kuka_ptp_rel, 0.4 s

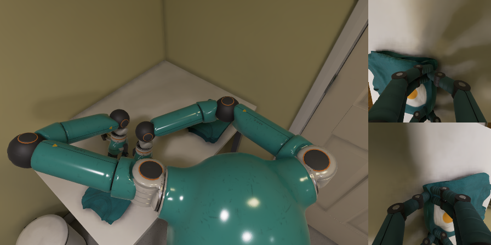R joints 124 -4 -80 76 101 -70 -39, 244 291 801, -25 19 -95, -75 58 32, 0, tips 0 -8 143, 12 9 145, -12 9 145. L joints 107 106 -94 133 -86 86 13, 314 388 800, -24 20 -95, 76 -58 -31, 0, tips 0 4 141, 12 -1 142, -12 -6 144. Torso joints 362. Base. Camera -215 167 1646, 66 -7 -75, -10 -100 1

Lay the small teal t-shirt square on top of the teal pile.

R: PTP_REL {A1 0.18, A2 0.53, A3 0.32, A4 0.60, A5 0.12, A6 -0.27, A7 0.18}
R: SET_middle({middle_x 0.0, middle_y -0.8, middle_z -1.0})
L: PTP_REL {A1 0.40, A2 -0.23, A3 0.41, A4 0.09, A5 0.53, A6 0.56, A7 0.35}
L: SET_thumb({thumb_x 0.0, thumb_y -1.3, thumb_z 0.2})
L: SET_index({index_x 0.0, index_y 1.2, index_z 0.1})
L: SET_middle({middle_x 0.0, middle_y 1.7, middle_z -0.4})
